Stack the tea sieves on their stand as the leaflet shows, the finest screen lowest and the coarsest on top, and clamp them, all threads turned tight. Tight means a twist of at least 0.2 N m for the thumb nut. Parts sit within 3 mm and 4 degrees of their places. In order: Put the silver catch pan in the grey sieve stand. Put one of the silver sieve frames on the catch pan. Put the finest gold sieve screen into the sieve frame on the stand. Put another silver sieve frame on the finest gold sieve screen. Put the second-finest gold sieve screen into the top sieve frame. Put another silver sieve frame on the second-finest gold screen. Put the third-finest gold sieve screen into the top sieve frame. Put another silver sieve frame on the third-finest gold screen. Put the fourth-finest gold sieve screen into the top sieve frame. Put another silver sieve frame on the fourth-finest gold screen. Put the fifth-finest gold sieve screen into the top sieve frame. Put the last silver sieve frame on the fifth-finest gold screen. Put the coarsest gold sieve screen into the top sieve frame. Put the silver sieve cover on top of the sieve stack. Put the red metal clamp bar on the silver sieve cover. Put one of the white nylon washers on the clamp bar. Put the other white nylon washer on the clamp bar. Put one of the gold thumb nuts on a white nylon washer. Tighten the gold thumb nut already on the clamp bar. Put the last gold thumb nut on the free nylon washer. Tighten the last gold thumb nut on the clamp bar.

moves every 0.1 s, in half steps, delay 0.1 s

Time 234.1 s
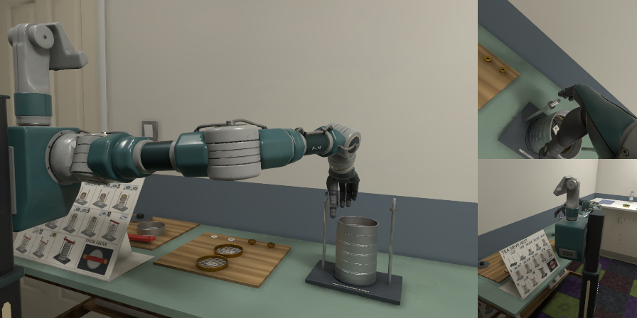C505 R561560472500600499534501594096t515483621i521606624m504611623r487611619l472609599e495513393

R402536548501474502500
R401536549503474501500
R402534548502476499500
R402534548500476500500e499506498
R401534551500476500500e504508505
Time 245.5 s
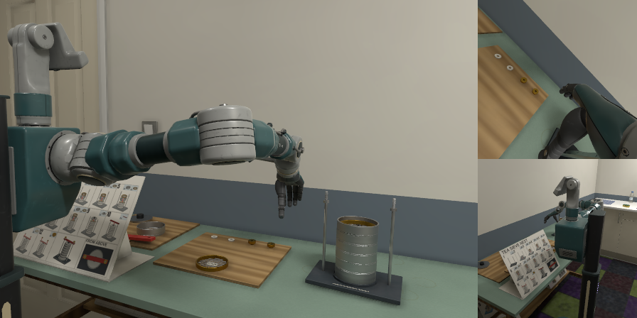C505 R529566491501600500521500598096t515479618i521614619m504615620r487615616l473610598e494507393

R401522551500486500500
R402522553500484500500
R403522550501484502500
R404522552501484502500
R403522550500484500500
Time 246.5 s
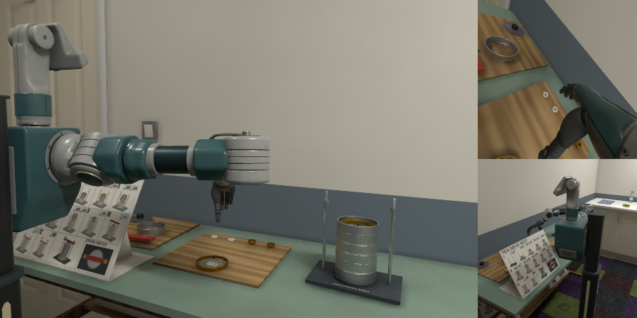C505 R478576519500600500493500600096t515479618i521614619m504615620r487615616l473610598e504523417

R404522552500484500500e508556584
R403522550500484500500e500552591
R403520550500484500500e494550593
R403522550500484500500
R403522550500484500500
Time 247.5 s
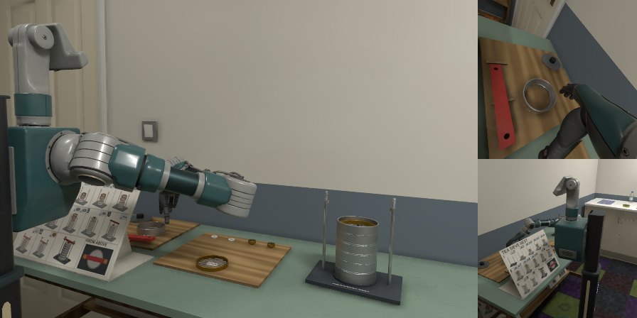C505 R428587546500600499466500594096t515479618i521614619m504615620r487615616l473610598e493550467

R433514534502490499500
R451510523500492500500
R473506514
hold
hold
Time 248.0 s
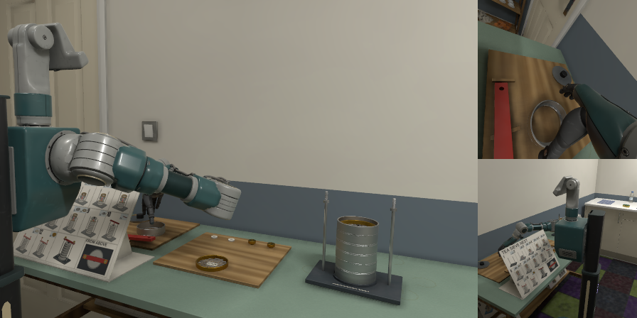C505 R415590553500600499459501591096t515479618i521614619m504615620r487615616l473610598e487553476

hold
hold
R501512496
R502522495e505502490
R501530496e503504490
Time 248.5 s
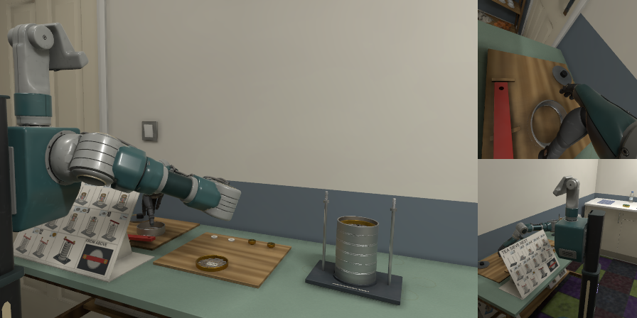C505 R416592553500600500459500591096t515479618i521614619m504615620r487615616l473610598e487554475

R499530498t500504502i500498501m500498501r500499501l499493505
R499530498t500506503i500496503m500496503r500497503l499491506
R497524499t500506503m500496503r500496503
R497516499i500495503m500495503r500495503l500496502
Rt500503502i500493503m500495503r500494503l501496502
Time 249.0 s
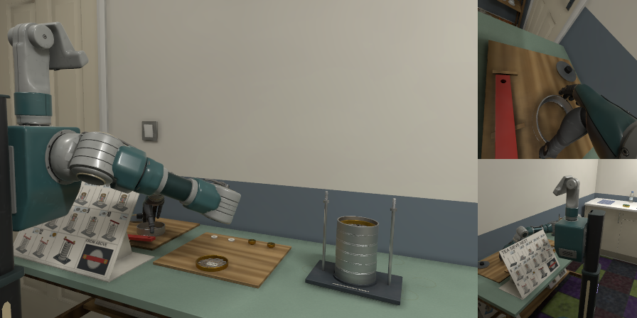C505 R416598553500600500459500591096t515485621i521610622m504610624r487611619l472601604e486556474

Rt500503502i500494503m500495502r500495502
Rt500504502i500496502m500494501r500495501l500502499
Rt500501500i500502499m500495500r500495500l500499501
Rm501500500r500494500l500497501
Rt500516504i499493502m500498500l500501500
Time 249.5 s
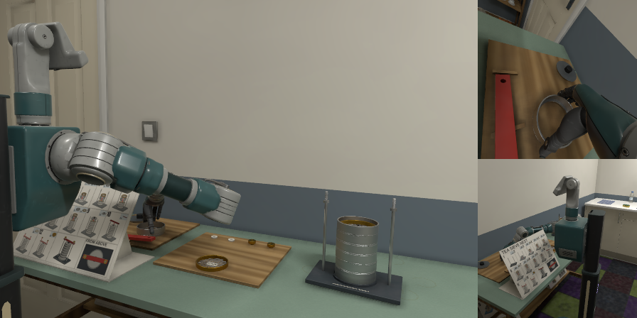C505 R416598553500600500459500591096t515484621i521606624m504604625r487602621l473596606e487556474

Rt501531506i499486504m500494501
Rt501543505i499481504m500490501
Rt501541505r500496501
Ri499480504m500489501r501493501
Rt500536503m500487501r501491502
R497502499t500537503r501492501
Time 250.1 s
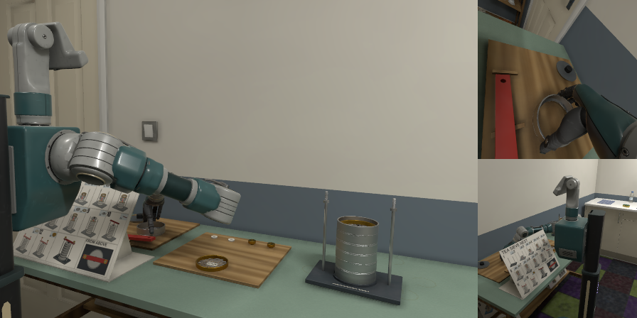C505 R416598553500600499459501591096t515490624i521605624m503605625r487601621l472599605e486556474

R497490499
R499474498
R504452494
R514436485503502501500
R537432466502508499500
R559440450500512500500
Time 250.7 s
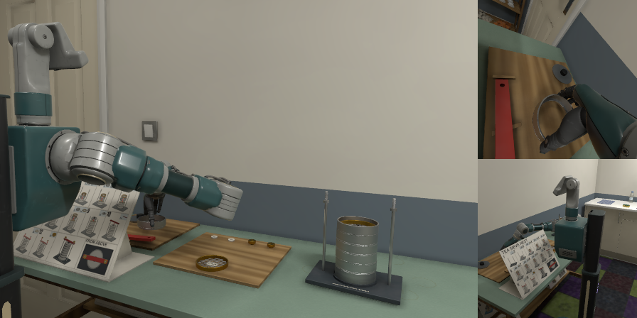C505 R418589552500600500459500591096t515490624i521605624m503605625r487601621l472599605e489552474

R574454439500514500500t498536503i500480504r501493501
R581468434500514500500
R582476432498514501500
R584478431497516499500
R584478431499516498500
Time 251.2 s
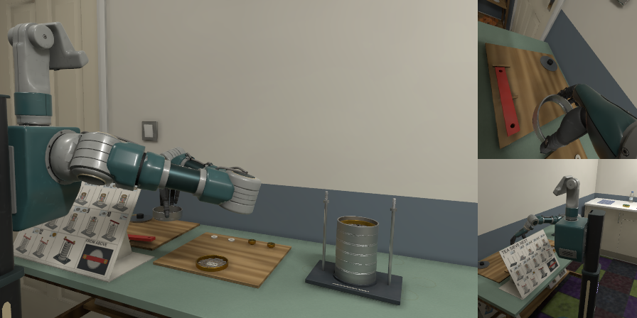C505 R439577534499600500472500596096t515490624i521604625m504605625r487601621l472599605e502540447

R582476432500516500500
R582476432500514500500
R582476432499514498500
R584476431499516498500
R585476433500516500500e474426388
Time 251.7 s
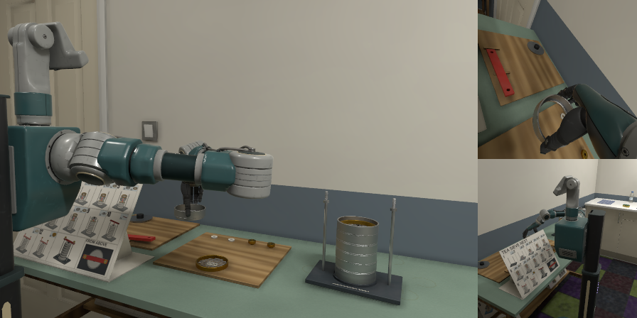C505 R462571516500600501486499599096t515490624i521604625m504605625r487601621l472599605e504521415

R585476433498516501500
R585476433500516500500
R585476433500516500500
R585476433499516498500
R585476433499516498500
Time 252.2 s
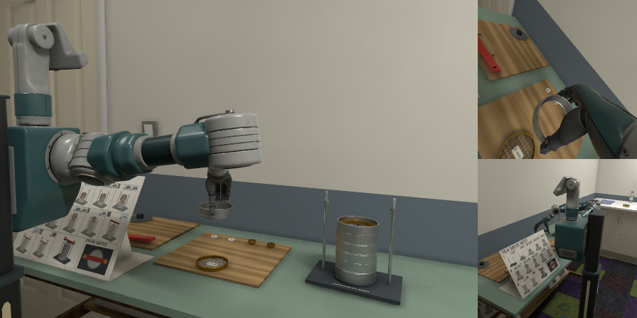C505 R485564498500600501501499600096t515490624i521604625m504605625r487601621l472599605e492505390

R583478433500516500500
R585476433500516500500e459492449
R585476433497516499500
R585476433497516499500
R585478433500514500500
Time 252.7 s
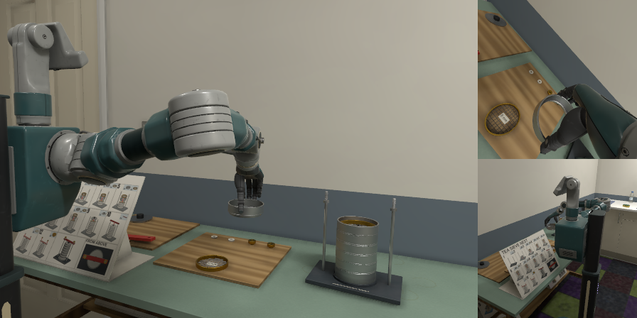C505 R508558480500600500516500599096t515490624i521604625m504605625r487601621l472599605e481501377

R585476433500514500500
R585476433499516498500
R583476433499516498500
R585476433499516498500t499535503i499481504
R588478436500516500500
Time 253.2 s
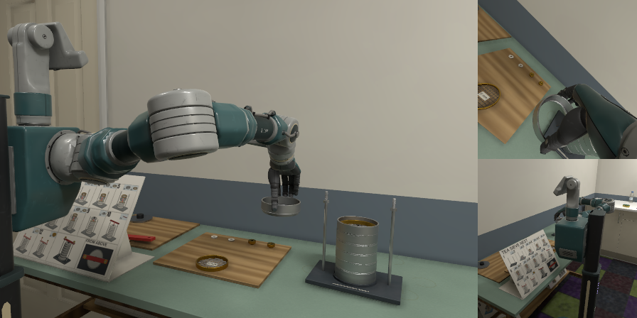C505 R531552462500600501529499596096t515490624i521604625m504605625r487601621l472599605e477503372

R591480443500516500500
R596486459500516500500
R603490473497516499500
R604500500497514499500
R600510525499510498500
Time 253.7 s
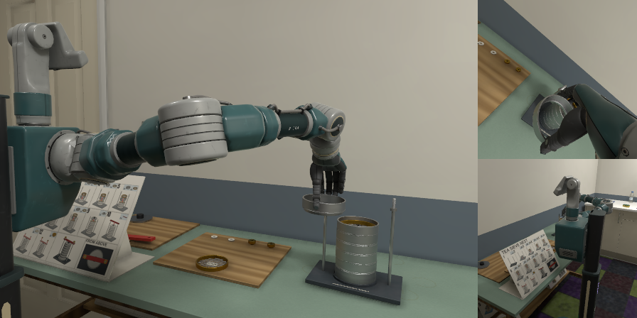C505 R557548450499600500543500591096t514490623i521604625m504604625r487601621l472599605e485506380

R587520550499508498500
R570524561
R544522553499502498500
R523514536
R512506521
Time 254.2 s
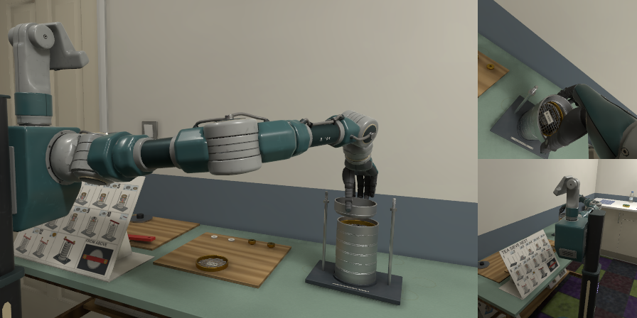C505 R575552461499600500547500588096t514490623i521604625m504604625r487601621l472599605e496511396

R505504513
R503502508
R499500504
R499500503
hold
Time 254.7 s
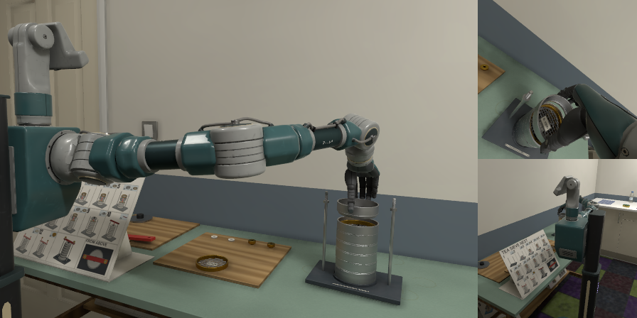C505 R577553465500600500547500588096t514490623i521604625m504604625r487601621l472599605e498513400

hold
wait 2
R499512496t499534503r502492501
R499524492497500499500
R500524494
R497518497
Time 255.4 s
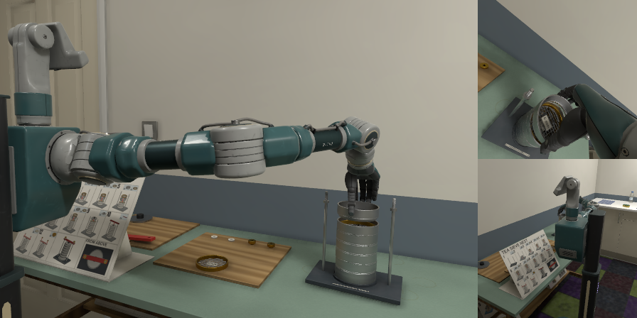C505 R577556464500600499547501588096t514489623i521604625m504604625r488601621l472599605e498513399

R498514501
R498512501
R498508501
hold
hold
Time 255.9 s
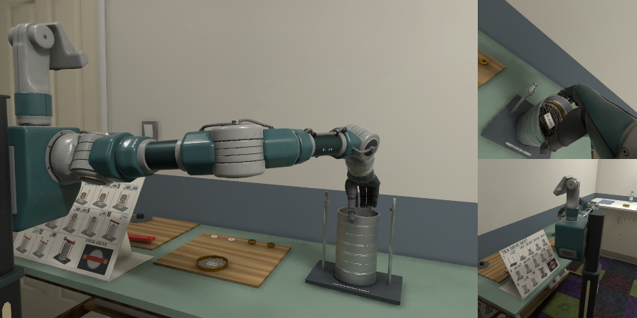C505 R577559464500600499547501588096t514489623i521604625m504604625r488601621l472599605e498513399

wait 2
Rt500517503i499491502m500494501r500497501l500501500
Rt499500500i500499500m500500501r500500501
Rt500499500i500501500m500501500r500501500
Rt500499500i500502500m500502500r500502500l500501499
Ri500502500m500502499r500502500l500502499
Rt500499500i500501500m500503499r500503500
Rt501495498i500505497m500505497r500508498l500508495
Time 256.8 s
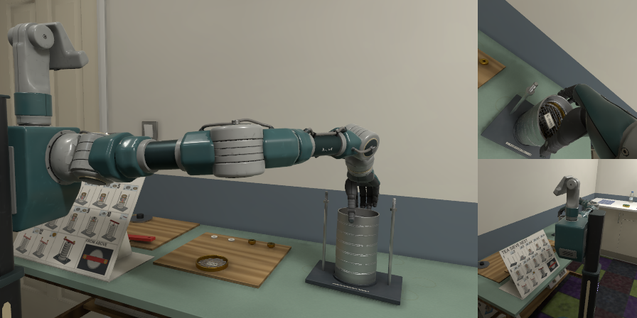C505 R577559464501600499547501588096t514486622i521607624m504606625r487603622l472601604e498513399

Rt501496498i500503498m500503498l500505497
Rt501499499l500505497
Ri500503498
Ri500504497
Ri500505496
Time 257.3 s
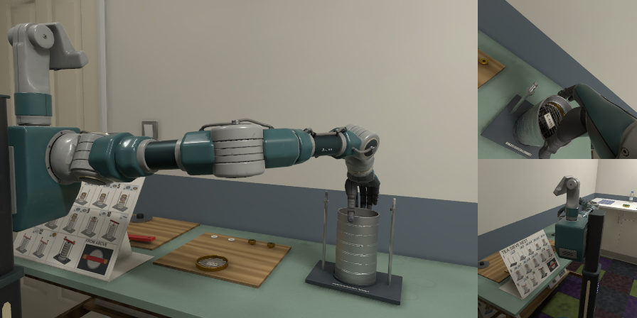C505 R577559464501600499547501588096t515482620i521607624m504610623r487611620l472608600e498513399

Rt500501500i500505495
Ri500501498
R496490499t500498499i500502500m500502499r500502498l500502498
R496474499
R480464503500498500500t500498499
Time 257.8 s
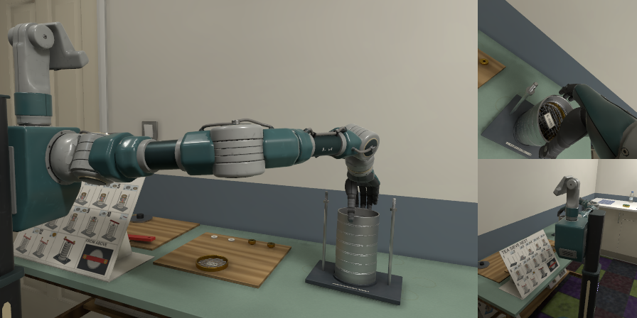C505 R577558464501600499547501588096t515483620i521612621m504611623r487612619l472608600e498513399

R453462510500494500500
R427478515500490500500t500501501i500498501m500499501r501499501l499501499
R408508517500488500500t500501501
R401532519501488502500
R399538520501488502500l500502499
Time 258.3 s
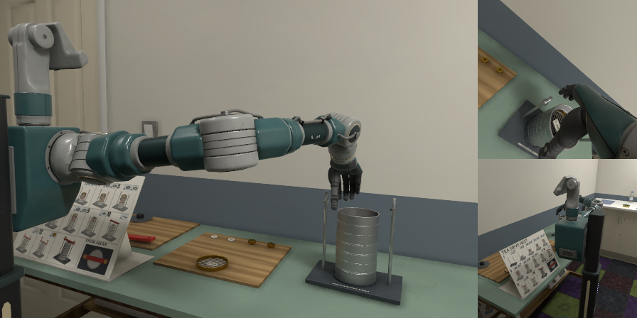C505 R561554467501600499540501592096t515483621i521611622m504611623r488612619l473606601e491508388

R399540520501486502500
R399540520501486502500
R399540520501486502500l499502499
R398540518500488500500
R399538520500486500500
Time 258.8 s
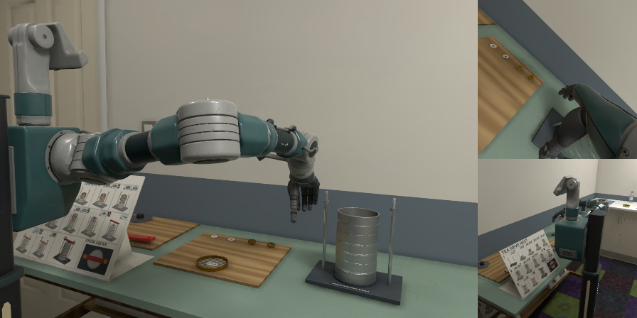C505 R535564472500600499529501596096t515483621i521611622m504611623r488612619l472608600e485504380

R399538520501486502500
R399538520501486502500
R399540520500486500500
R399540520500486500500
R399538520501488502500
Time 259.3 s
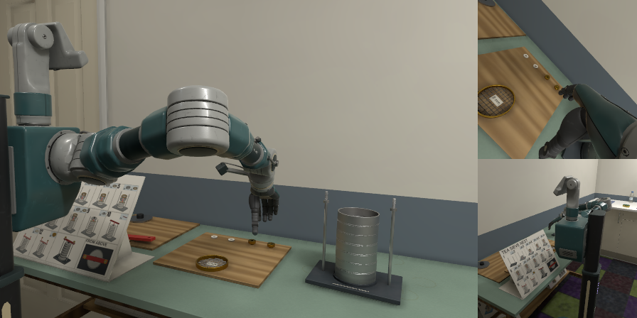C505 R511573476501600499518500598096t515483621i521611622m504611623r488612619l472609599e482501379

R399540520501488502500
R399542520501486502500e517502519
R409548519500486500500e524518519
R427560515500490500500
R451564511500494500500
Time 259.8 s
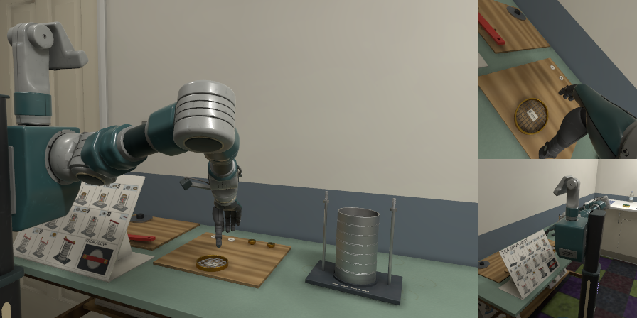C505 R486584481500600500506500600096t515483621i521611622m504611623r488612619l472609599e486500383

R475556507
R488538502500498500500
hold
hold
hold
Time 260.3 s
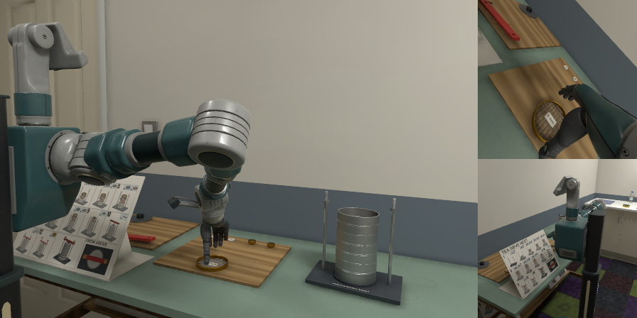C505 R479595483500600500503500600096t515483621i521611622m504611623r488612619l472609599e491506388

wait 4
R500504500
hold
hold
hold
R496518501503500501500
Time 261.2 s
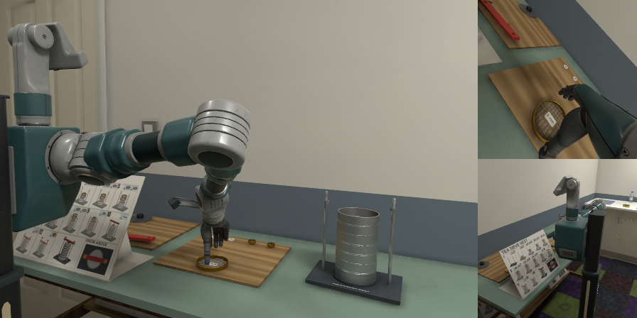C505 R479595483500600500503500600096t515483621i521611622m504611623r488612619l472609599e491506388

R497534503506500500500t500504502i500496502m500496502r500497502l500495503
R499538503t500506503i500494503m500494502r500495503l501493504
R498534501t500507503i500494503m500494502r500494502
R498522501t500505502i500495502m500495501r499494501l500496502
R498510501t500505501i500496501m500495500r499495500l499495503
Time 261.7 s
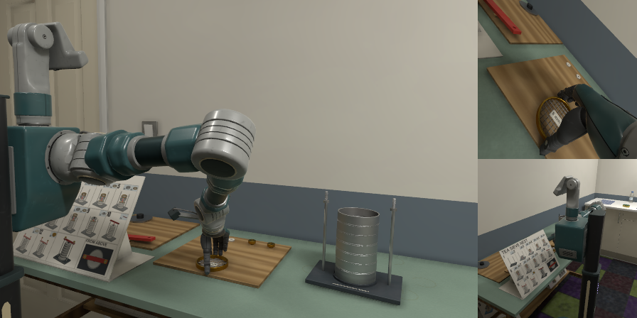C505 R479602483500600503503497600096t515487623i521604625m503605625r488605622l473598606e493510390

Ri500495501m501495500r500495500l499494503
Ri500495500m501494500r500495500
Rt501508502i500496500m501494501r500495500l500497501
Rt501512502i500496500m500493501r500495500l500496501
Ri500495500r500495500l500494501
